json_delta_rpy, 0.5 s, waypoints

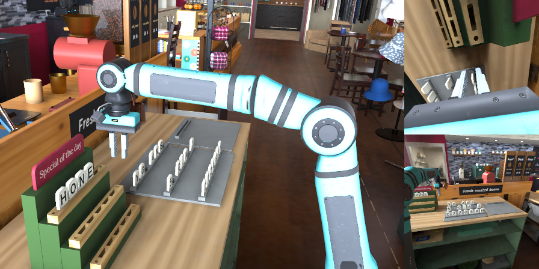R 731 208 165, 0 0 -100, 91 41 0, 20. Base. Camera -20 912 624, 52 -77 -36, -82 -57 5

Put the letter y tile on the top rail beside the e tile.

{"arm": {"position": {"x": 23.7, "y": -91.2, "z": -79.7}, "rotation": {"roll": -0.1, "pitch": 0.0, "yaw": 0.0}}}
